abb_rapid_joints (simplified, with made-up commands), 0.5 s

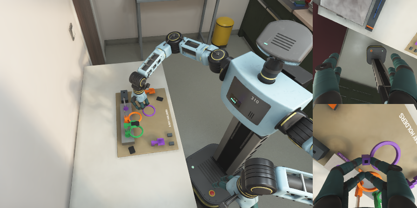R joints 68 79 -81 101 -97 78 90, 433 -411 94, 1 0 -100, -38 92 0, 11, tips 18 -11 130, 19 16 131, -19 6 127, -19 -6 127. L joints 134 56 -114 102 -64 98 -47, 442 265 356, 0 0 -100, 0 -100 0, 112, tips 19 66 131, 19 -66 131, -19 -66 131, -19 66 131. Torso joints 780. Base. Camera 741 283 1066, -32 -53 -78, -86 52 0
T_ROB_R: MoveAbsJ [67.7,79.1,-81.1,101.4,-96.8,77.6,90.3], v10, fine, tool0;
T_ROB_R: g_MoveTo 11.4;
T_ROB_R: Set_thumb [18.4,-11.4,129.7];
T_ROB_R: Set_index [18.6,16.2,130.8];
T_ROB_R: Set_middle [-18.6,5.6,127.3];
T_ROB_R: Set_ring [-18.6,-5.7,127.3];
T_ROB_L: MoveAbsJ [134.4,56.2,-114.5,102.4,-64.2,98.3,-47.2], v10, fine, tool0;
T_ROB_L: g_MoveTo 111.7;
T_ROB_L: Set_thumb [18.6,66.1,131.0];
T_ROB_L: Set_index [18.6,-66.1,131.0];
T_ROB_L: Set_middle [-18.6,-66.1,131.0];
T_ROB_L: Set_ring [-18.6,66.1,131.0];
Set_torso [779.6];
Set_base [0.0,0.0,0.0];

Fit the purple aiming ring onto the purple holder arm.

T_ROB_R: MoveAbsJ [76.1,71.2,-74.9,86.3,-94.2,91.6,53.0], v200, fine, tool0;
T_ROB_R: g_MoveTo 0.2;
T_ROB_R: Set_thumb [18.4,0.8,124.6];
T_ROB_R: Set_index [18.6,-7.1,119.4];
T_ROB_R: Set_middle [-18.6,-6.4,121.3];
T_ROB_R: Set_ring [-18.6,5.8,121.8];
T_ROB_L: MoveAbsJ [134.3,56.2,-114.5,102.2,-64.2,98.3,-47.2], v10, fine, tool0;
Set_base [0.0,0.1,0.0];
